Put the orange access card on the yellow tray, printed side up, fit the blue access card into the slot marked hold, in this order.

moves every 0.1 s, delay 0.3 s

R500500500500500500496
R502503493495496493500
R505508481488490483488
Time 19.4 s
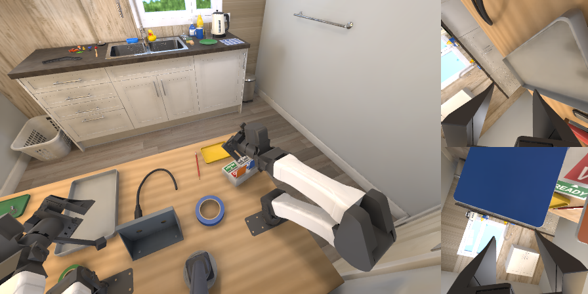C547 R512631378463546581432546443075 L382633304473548583441561446075

R508504468480481471500
R509491457474472460487
R508478450472463455500
R508471447471458454489
R510476445471455454500
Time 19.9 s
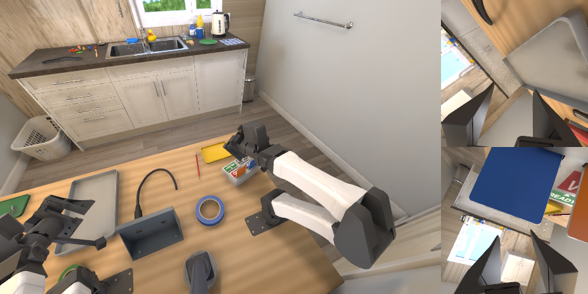C547 R514631375464556575441549435049 L382633304473548583441561446075

R513485444471454455495
R514496444471453457500
R516505445472452460500
R518516446471453462500
R521526448470455465500
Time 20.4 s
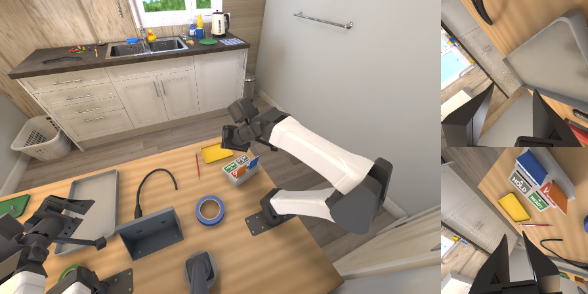C547 R512619364472585544498545411031 L382633304473548583441561446075

R518528455473462471500
R514524466479473479500
R510519476485482486500
hold
hold
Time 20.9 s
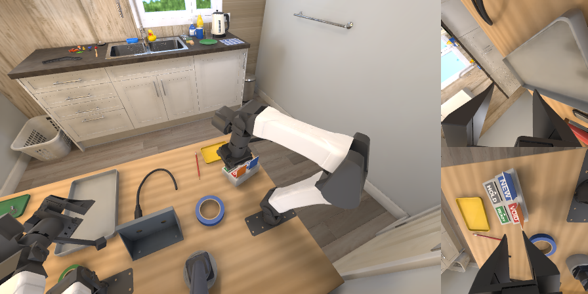C547 R516624349497600509553509416031 L382633304473548583441561446075

hold
R502505495497497498500
R501506502500499498500
R500508511503499497497
R499516518504500496500
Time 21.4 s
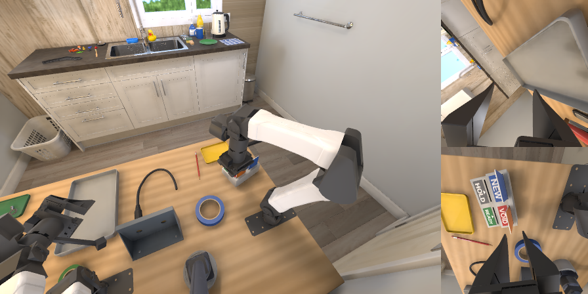C547 R517627346505600502561499421031 L382633304473548583441561446075

R499525523504501494491
R500532521503501495500
R502535515502501495497
R504528508501500497500
R505520504500499497500
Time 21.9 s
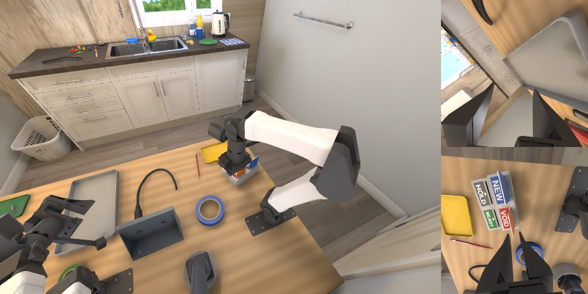C547 R517630348508600503560497420019 L382633304473548583441561446075

R504512503
hold
hold
R503504503501500498484
hold
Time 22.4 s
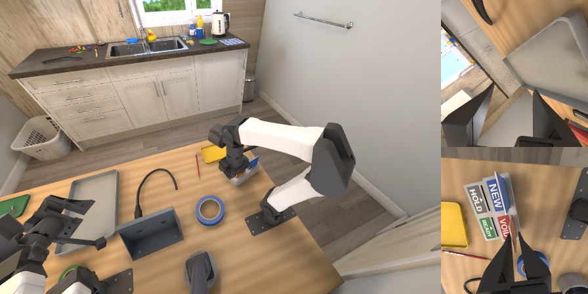C547 R518638350511599502560495420016 L382633304473548583441561446075

hold
hold
hold
hold
R504496501500499498500
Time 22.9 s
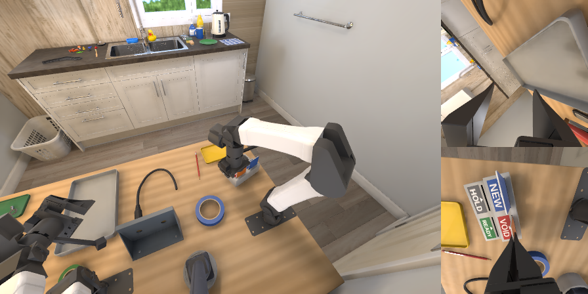C547 R518638350511599502560495420001 L382633304473548583441561446075

R506487500499499497500
R506475500500499497500
R504465502501500498500
R497460511506502501500
R487464523512504505500
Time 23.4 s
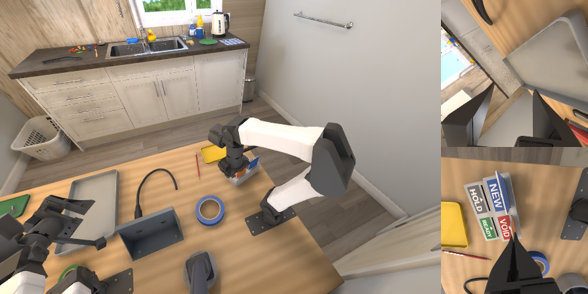C547 R518638350511599502560494420001 L382633304473548583441561446075

R469475546521507511500
R453487568529510517500
R446504582533512519500
R444516589535514520500
R446521592536515520500
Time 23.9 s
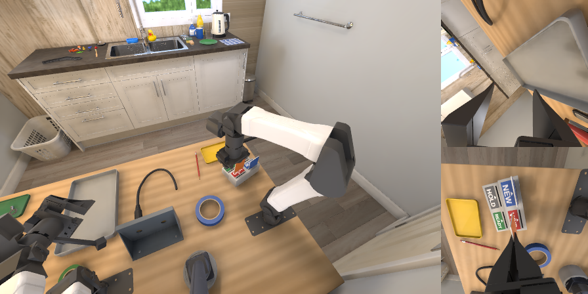C547 R515627354506599509558503419001 L382633304473548583441561446075

R451525589535516520500
R460527581532516518500
R468525571529515516500
R480522552522512512500
R492520534514509506500
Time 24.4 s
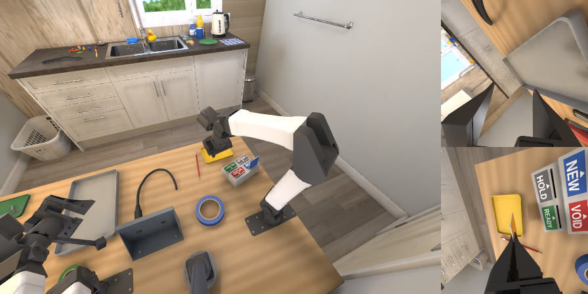C547 R498634379492592539544538419001 L382633304473548583441561446075

R499514520
hold
hold
R504505505502504500500
hold
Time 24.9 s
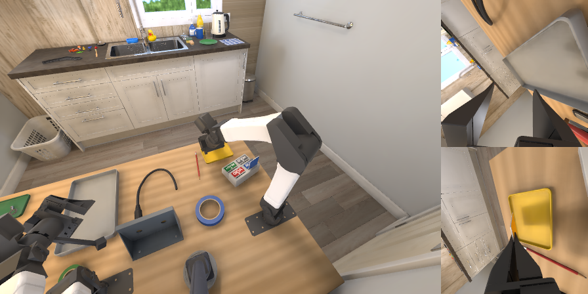C547 R492642392488582556532556424001 L382633304473548583441561446075

hold
R501508502502503500500
R498510502
R496517501503503500500
R497524500
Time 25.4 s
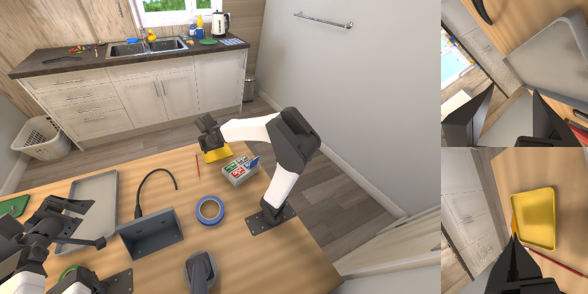C547 R491642393487581557531558425001 L382633304473548583441561446075

R499526498501503498500
R500522497500502498523
R500514498
R500508500
R500505500501501499500
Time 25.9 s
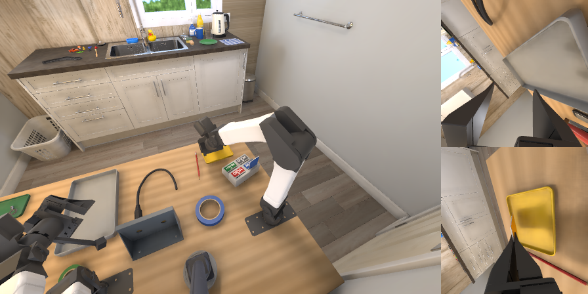C547 R490646393488581558530558425005 L382633304473548583441561446075

R501507499500501499500
R504511493497501497500
R507516486493500496500
R510522479489500495500
R513528471485500494500
R516532466482500493500
